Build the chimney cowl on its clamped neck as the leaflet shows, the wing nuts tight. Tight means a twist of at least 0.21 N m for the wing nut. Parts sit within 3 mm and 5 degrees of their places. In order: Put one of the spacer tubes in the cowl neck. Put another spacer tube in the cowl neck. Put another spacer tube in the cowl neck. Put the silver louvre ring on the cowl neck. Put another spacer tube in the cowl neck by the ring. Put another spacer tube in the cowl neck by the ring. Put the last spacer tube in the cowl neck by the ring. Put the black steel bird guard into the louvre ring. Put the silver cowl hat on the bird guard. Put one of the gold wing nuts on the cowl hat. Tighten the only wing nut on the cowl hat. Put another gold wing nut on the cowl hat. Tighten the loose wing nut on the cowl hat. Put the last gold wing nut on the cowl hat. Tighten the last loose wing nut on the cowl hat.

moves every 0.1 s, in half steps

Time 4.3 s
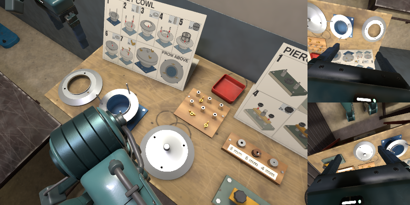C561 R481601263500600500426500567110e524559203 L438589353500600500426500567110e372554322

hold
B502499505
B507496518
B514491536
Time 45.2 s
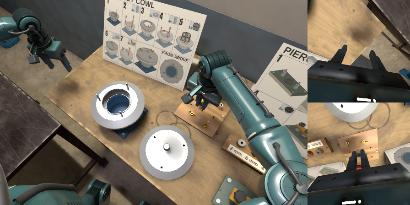C561 R531645327501600500421501561012e550585255 L399644371500600500402500522068e345580320

R401454508e471472528
R401456508500500502500e467474531
R399454508e462472532
R399456508e458474536
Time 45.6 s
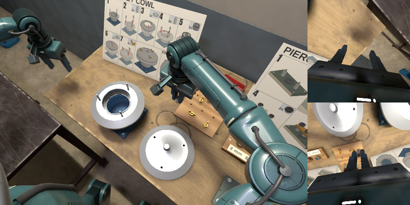C561 R510635328500600500421500561012e543579261 L399644371500600500402500522068e345580320

R401456508e454474537
R399464508e450476536
R397472508e445480538
R395484510e441486539
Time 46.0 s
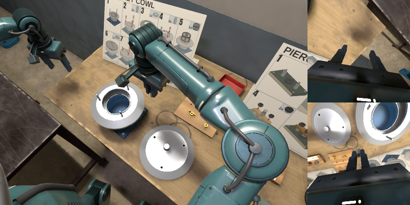C561 R489628330500600500421501561012e533574269 L399644371500600500402500522068e345580320

R393492509e437490539
R391498509e431494540
R391498509e427498537
R391500509e424502534
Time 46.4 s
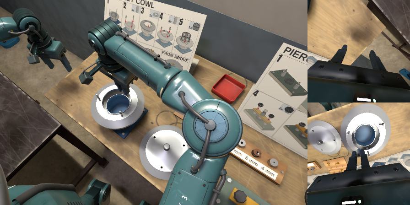C561 R467627332501600499421501561012e518572278 L399644371500600500402500522068e345580320

R395502510e420502530
R408506507e427502523
R424510506
R453512505
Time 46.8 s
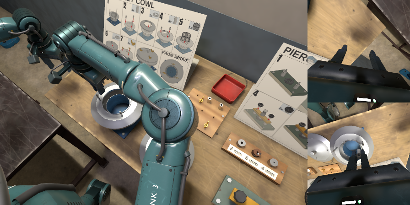C561 R447628333501600499421501561012e503573283 L399644371500600500402500522068e345580320

R475512502502498502500
hold
hold
hold
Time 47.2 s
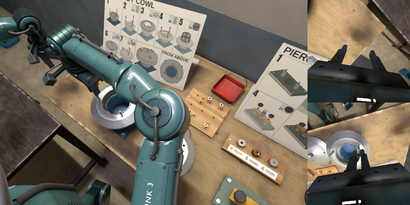C561 R444629333500600500420500560012e501574284 L399644371500600500402500522068e345580320

hold
R500502500
R500506500
R500510500
R500510500
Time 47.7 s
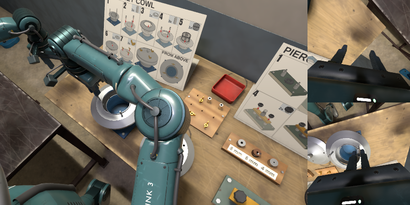C561 R444631333500600500420500560012e501575284 L399644371500600500402500522068e345580320

R500508500
R500508500
R500506500
hold
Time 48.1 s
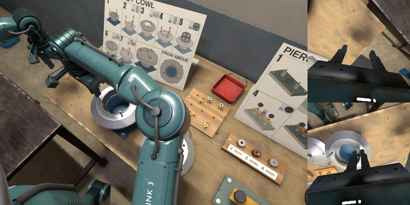C561 R444632333500600500420500560012e501576284 L399644371500600500402500522068e345580320

hold
R500510500
R498522500
R498534500
R500536500
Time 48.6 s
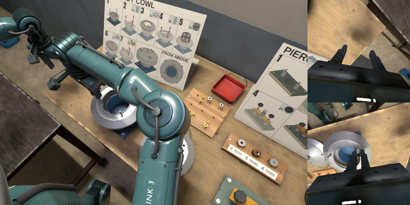C561 R444636333500600500420500560012e501578285 L399644371500600500402500522068e345580320

R500526500
R500514500500500500511
R500506500
hold
